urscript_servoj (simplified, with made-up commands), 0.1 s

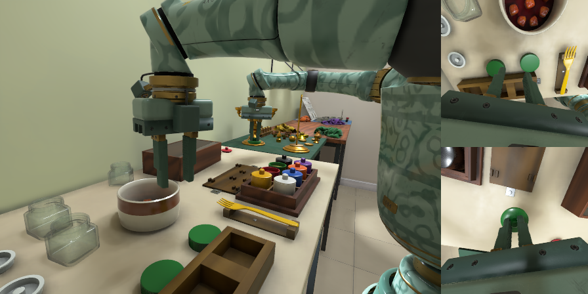R joints 110 57 -101 104 127 -104 -16, 496 -300 108, 0 -1 -100, 100 9 0, 12. L joints 103 35 -88 72 130 -116 35, 602 245 136, 0 0 -100, -66 -75 0, 34. Torso joints 275. Base. Camera 473 568 265, 17 -96 -22, -98 -18 3
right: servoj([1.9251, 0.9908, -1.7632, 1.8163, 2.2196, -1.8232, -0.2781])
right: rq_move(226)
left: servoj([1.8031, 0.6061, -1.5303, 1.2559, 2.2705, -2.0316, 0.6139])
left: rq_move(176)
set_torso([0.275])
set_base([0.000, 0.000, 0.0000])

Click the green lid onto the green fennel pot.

right: servoj([1.9326, 0.9306, -1.7569, 1.9308, 2.2220, -1.8041, -0.1930])
right: rq_move(254)
left: servoj([1.8031, 0.6070, -1.5300, 1.2571, 2.2704, -2.0312, 0.6140])
set_base([0.000, 0.000, 0.0004])
